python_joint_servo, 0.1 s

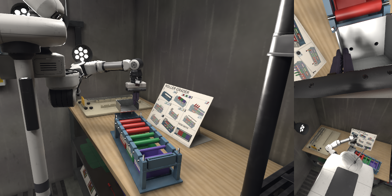R joints -71 99 76 120 75 97 48, 637 70 193, 0 0 -100, -99 16 0, 4. Torso joints 638. Base. Camera 126 -865 516, 51 82 -27, 85 -52 4
arm.servo_j([-1.247, 1.731, 1.331, 2.102, 1.314, 1.691, 0.841])
arm.gripper.move(0.004)
torso.move(0.638)
base.move(0.000, 0.000, 0.000)

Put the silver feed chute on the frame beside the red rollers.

arm.servo_j([-1.248, 1.726, 1.340, 2.107, 1.321, 1.688, 0.838])
arm.gripper.move(0.000)
